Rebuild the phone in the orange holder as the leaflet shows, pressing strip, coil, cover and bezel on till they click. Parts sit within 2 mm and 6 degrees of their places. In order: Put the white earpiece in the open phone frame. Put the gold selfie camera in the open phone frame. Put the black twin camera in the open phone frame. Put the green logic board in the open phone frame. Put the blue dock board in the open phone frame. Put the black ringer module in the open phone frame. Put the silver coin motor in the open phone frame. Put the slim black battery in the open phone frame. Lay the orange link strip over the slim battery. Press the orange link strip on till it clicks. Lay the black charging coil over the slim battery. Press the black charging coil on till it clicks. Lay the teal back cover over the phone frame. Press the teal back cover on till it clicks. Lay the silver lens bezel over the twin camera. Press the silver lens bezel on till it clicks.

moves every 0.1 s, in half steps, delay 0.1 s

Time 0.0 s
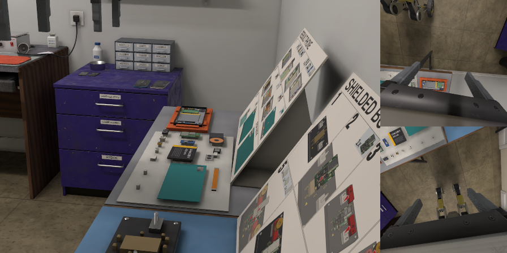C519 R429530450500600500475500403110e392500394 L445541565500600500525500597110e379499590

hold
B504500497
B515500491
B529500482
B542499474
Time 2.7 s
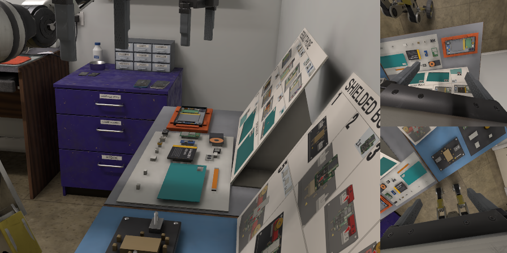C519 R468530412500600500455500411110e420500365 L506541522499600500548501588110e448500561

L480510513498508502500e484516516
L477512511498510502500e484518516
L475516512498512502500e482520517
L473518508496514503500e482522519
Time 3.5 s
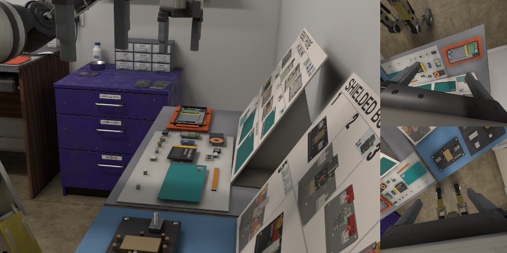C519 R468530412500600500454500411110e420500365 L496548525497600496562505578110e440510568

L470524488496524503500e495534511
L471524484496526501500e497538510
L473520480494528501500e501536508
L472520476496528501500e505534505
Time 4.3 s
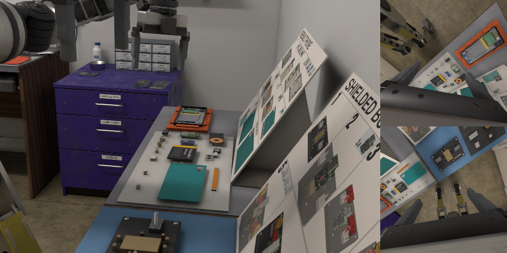C519 R468530412500600500454500411110e420500365 L483558516493599492590510543110e440524572

L478510473499532496500e518520496
L478510475501530496500e515518494
L481506476501530496500e517512494
L481506478501528496500e517510494
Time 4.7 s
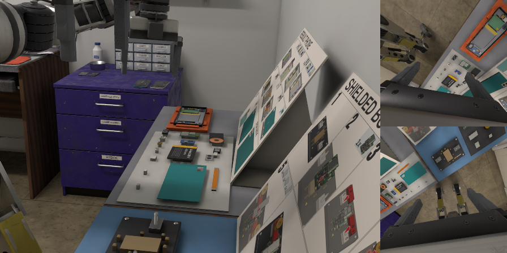C519 R468530412500600500455500411110e420501365 L478560510494600494598507521110e443529571

L483504482501526496500e515506494
L486502484503524495500e515504494
L488502486503520495500e515502494
L490502489503518495500e511502494
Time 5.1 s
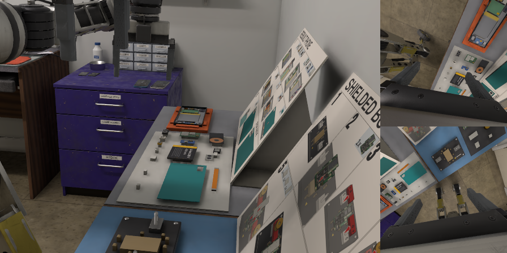C519 R468530412500600500455500411110e420501365 L475561506497600497600503501110e447531569

L491500493503516495500e509502495
L493500493501512496500
L495500495502510498500
L495500497
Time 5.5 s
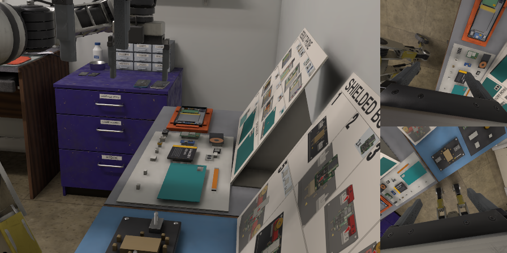C519 R468530412500600500455500411110e420501365 L473561505500600499600500491110e449531568

L498502498502504500500
hold
L500500500
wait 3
R491500493e487490492 L508524499500500500460
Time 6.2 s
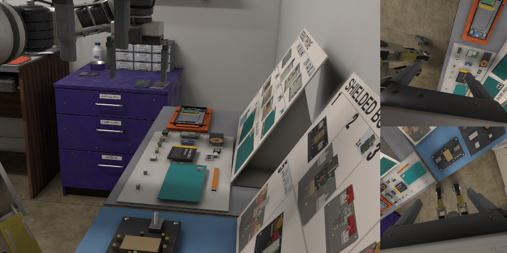C519 R468530412500600500455500411110e420501365 L473561504500600500599500488110e450531568

R480500485e473482482 L518550496500500500460
R467498478e464478471 L525570492498500500460
R462498475e459478467 L529582492498498498460
R469500478e464482475 L533588491500498498471
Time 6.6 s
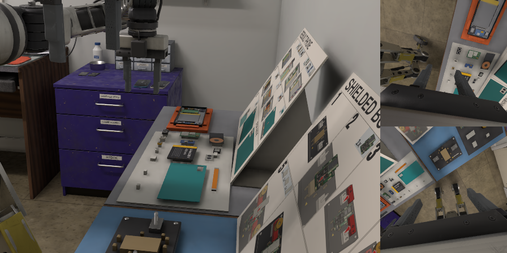C519 R464530409500600500455500411110e415498361 L476571503499600500599501488052e449531568

R480502485e476490485 L535584491
R491500493e487494494 L543560488
L545534488
L529524492
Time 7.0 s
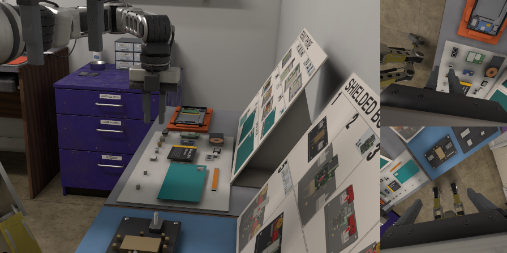C519 R459530405500600500454500411110e409495357 L484587501500600500599500489023e452533566

L510522497
L500514500
hold
hold
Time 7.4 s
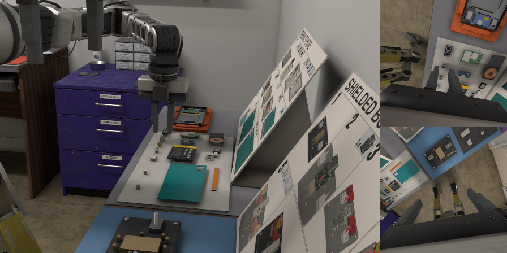C519 R459530405500600500455500411110e409495357 L488592500500600500599500489023e455534565

L500500500
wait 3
L498512500
L498520500
L500518500
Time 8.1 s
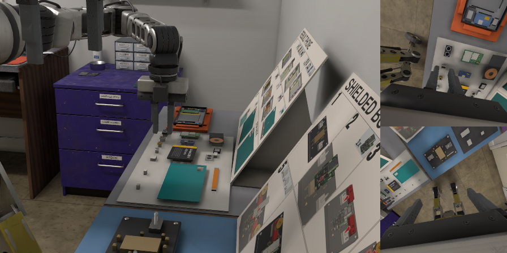C519 R459530405500600500455500411110e409495357 L488593500500600500599500489023e455534565

L500512500
hold
hold
hold
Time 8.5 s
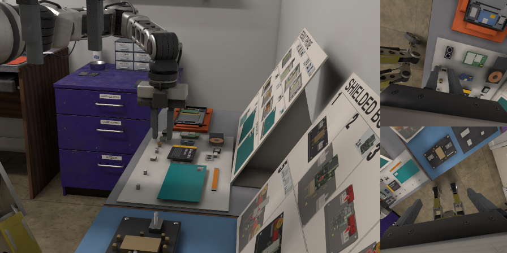C519 R459530405500600500455500411110e409495357 L487596501500600500599500489023e455535565

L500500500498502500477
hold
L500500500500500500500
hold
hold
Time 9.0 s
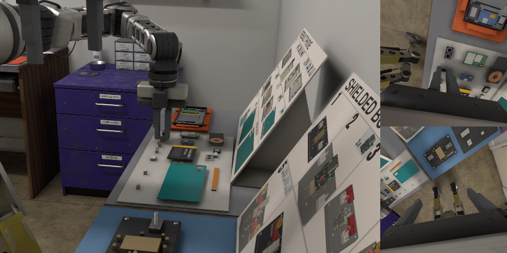C519 R459530405500600500455500411110e409495357 L487596501500600499599500488013e455534565

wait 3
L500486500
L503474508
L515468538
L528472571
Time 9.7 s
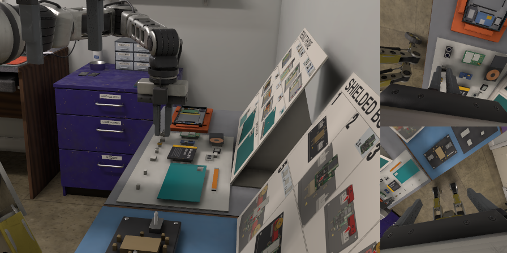C519 R459530405500600500455500411110e409495357 L487594501500600499599500488013e454534565

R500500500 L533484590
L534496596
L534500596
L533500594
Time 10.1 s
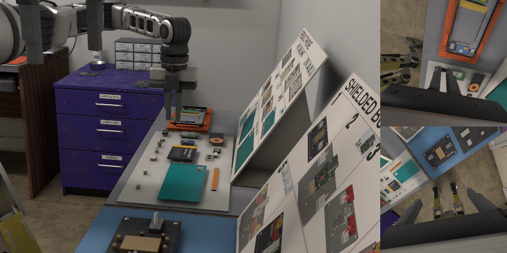C519 R459530405500600500455500411110e409495357 L494589519500600499599500488013e443530571

L533500594e473498510
L533500594e481502507
L535500594
L535502592
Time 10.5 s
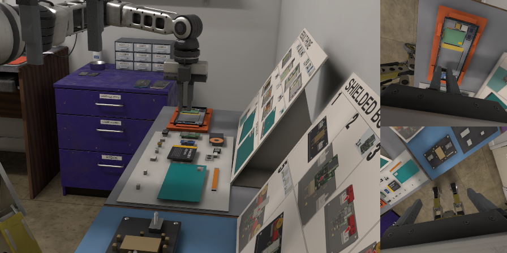C519 R459530405500600500455500411110e409495357 L501589540500600499599500488013e437529573

L530512583
L526522567
L518524544
L509518523
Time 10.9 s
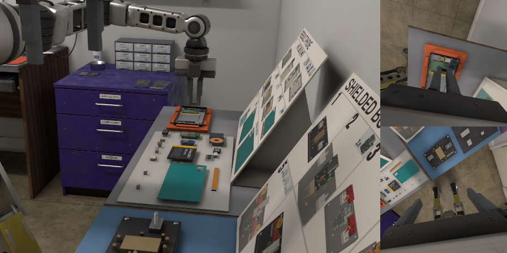C519 R459530405500600500455500411110e409495357 L508592558500600499599500488013e437529573

L503510510
hold
hold
hold
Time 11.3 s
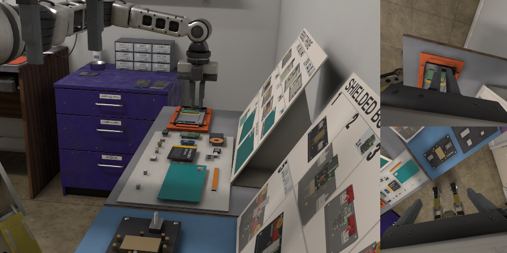C519 R459530405500600500455500411110e409495357 L509594561500600499599500488013e438529573

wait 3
L501500496
L501500494
L501502496
L500504498
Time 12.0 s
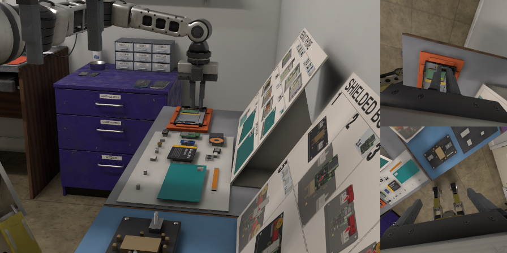C519 R459530405500600500455500411110e409495357 L509594561500600499599500488013e438529573

L500504500
L500502500
hold
hold
hold
